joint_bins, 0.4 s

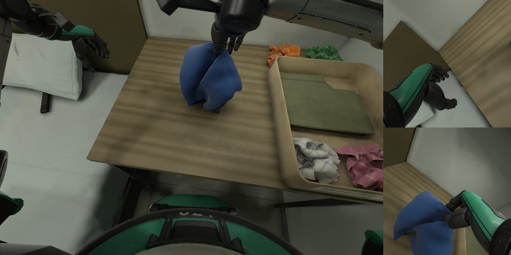R joints 94 36 -78 122 43 -98 84, 502 -50 1013, 21 -2 -98, 97 -10 21, 1, tips 18 42 123, 20 60 126, 4 57 125, -13 51 122, -27 52 110. L joints 38 46 -7 101 53 -84 0, 563 335 929, -1 0 -100, -97 26 1, 62, tips 15 -8 125, 21 -85 125, 4 -86 126, -12 -86 122, -27 -88 110. Torso joints 221. Base. Head 2 52. Camera 138 3 1253, 49 3 -87, 4 -100 -1

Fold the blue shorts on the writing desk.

143 118 144 95 150 128 101 1 128 128 128 128 128 128 128 128 128 128 128 128 128 128 128 128 128 128 128 128 128 128 166 128 128 128 128 128 128 128 128 128 128 128 128 128 128 128 128 128 128 128 128 128
